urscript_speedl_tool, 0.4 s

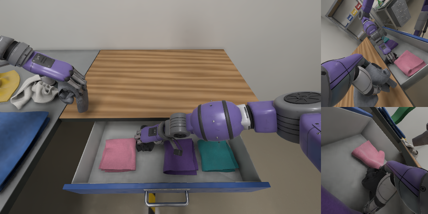R -47 555 255, -3 98 21, -100 -4 3, 88, tips 15 -5 124, 21 99 125, 4 98 125, -13 98 122. L -300 304 326, 0 98 19, -100 0 1, 27, tips 16 -26 124, 21 -68 125, 4 -68 125, -13 -64 122. Base. Head 0 50. Camera 1235, 0 77 64, 100 0 0

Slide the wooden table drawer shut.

speedl(in_tool([-0.001, 0.002, -0.003, 0.00, 0.00, 0.00]), a=5) # right
rq_move(19) # right
set_thumb([0.000, 0.000, 0.000]) # right
set_index([0.000, 0.000, 0.000]) # right
set_middle([0.000, 0.000, 0.000]) # right
set_ring([0.000, 0.000, 0.000]) # right
speedl(in_tool([0.000, 0.000, 0.000, 0.00, 0.00, 0.00]), a=5) # left
rq_move(185) # left
set_thumb([0.000, 0.000, 0.000]) # left
set_index([0.000, 0.000, 0.000]) # left
set_middle([0.000, 0.000, 0.000]) # left
set_ring([0.000, 0.000, 0.000]) # left
set_base([0.000, 0.000, 0.000])
set_head([0.00, 0.00])
